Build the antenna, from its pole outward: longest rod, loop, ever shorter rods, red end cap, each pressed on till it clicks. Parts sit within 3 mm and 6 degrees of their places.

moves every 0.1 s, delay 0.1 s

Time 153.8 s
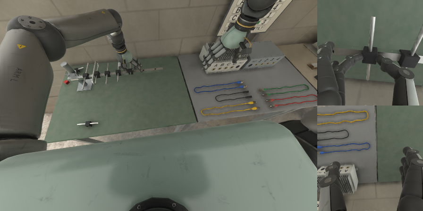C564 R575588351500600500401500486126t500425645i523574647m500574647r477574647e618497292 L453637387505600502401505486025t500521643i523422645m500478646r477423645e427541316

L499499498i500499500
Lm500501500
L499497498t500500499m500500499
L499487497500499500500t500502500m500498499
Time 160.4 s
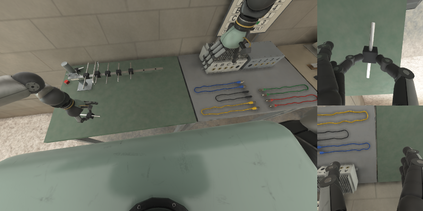C564 R575588352500600500401500486126t500425645i523574647m500574647r477574647e618497293 L398648310501600503489503401024t500521643i523421644m500479645r477419644e359546250

L530466523500514500500t500464479r500503501
L529466523500514499500
L530466524500515499500e516478534
L529467524500514499500e520470534
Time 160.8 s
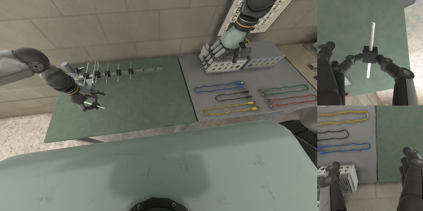C564 R575588352500600500401500486126t500425645i523574647m500574647r477574647e618497293 L410634320502600502468503405024t500521643i523423645m500479645r477422645e363540263

L529468523500514500500e522466532
L526471520500513500500e521472527
L522474517500511499500e518480521
L516480513500508499500
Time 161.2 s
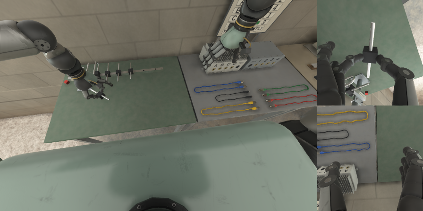C564 R575588352500600500401500486126t500425645i523574647m500574647r477574647e618497293 L422621330503600502450503414024t500521643i523423645m500479645r477422645e371528276

L510487508500505499500
hold
hold
hold
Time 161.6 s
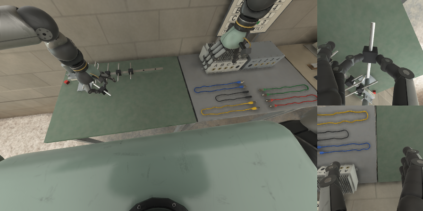C564 R575588352500600500401500486126t500425645i523574647m500574647r477574647e618497293 L426616333504600501444503417024t500521643i523423645m500479645r477422645e375524280

L500499499
B501501497
B503506489
B508513476
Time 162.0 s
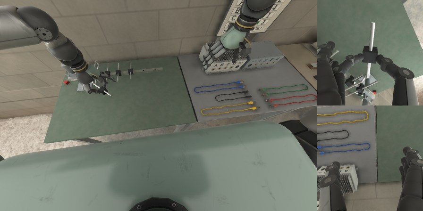C564 R575588352500600500401500486126t500425645i523574647m500574647r477574647e618497293 L426616334504600501445503417024t500521643i523423645m500479645r477422645e375524279

B512519462
L497501500500500500500 B517525451
B520530441
B523534434
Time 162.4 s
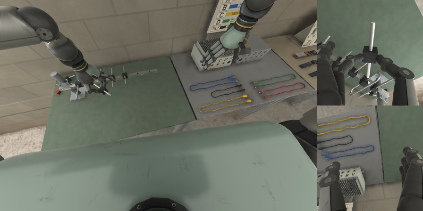C564 R575588352500600500401500486126t500425645i523574647m500574647r477574647e618497295 L425616334504600501445503417024t500521643i523423645m500479645r477422645e375524277

B525536428
B525537426
B525536426
B525536428
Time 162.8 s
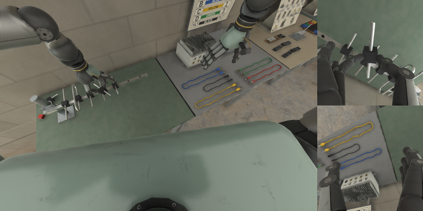C564 R575588352500600500401500486126t500425645i523574647m500574647r477574647e619497295 L426617334504600501445503417024t500521643i523423645m500479645r477422645e376524275

B523533433
B520530439
B517525449
B513520461
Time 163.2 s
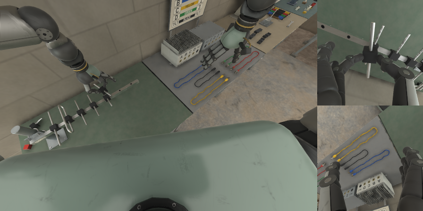C564 R575588352500600500401500486126t500425645i523574647m500574647r477574647e619497294 L426617333504600501445503417024t500521643i523423645m500479645r477422645e376524276

B508513474
B504506487
hold
hold
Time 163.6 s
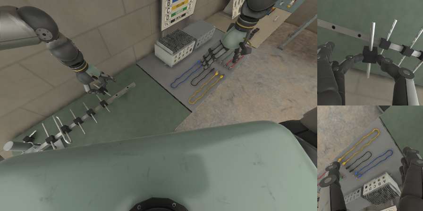C564 R575588351500600500401500486126t500425645i523574647m500574647r477574647e619497292 L426616333504600501445503417024t500521643i523423645m500479645r477422645e376524279

hold
hold
hold
hold
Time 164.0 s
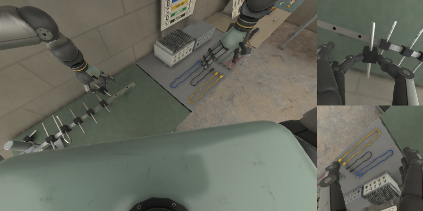C564 R575588352500600500401500486126t500425645i523574647m500574647r477574647e618497293 L426616334504600501445503417024t500521643i523423645m500479645r477422645e375524280

hold
hold
L510499506500504500500
L519501514500508500500
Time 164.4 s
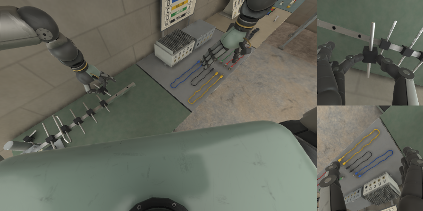C564 R575588352500600500401500486126t500425645i523574647m500574647r477574647e618497293 L426616334504600501444503417024t500521643i523423645m500479645r477422645e375524280

L525510519501511500500
L527518520501512499500
L522519516500511499500t500464480m500553460
L514515510501508499500
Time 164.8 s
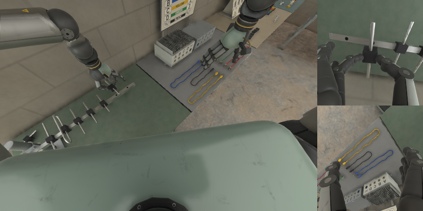C564 R575588352500600500401500486126t500425645i523574647m500574647r477574647e618497293 L437622342505600501431504427024t500521643i523423645m500479645r477422645e383525290

L506508503501504500500
L501502499
hold
hold
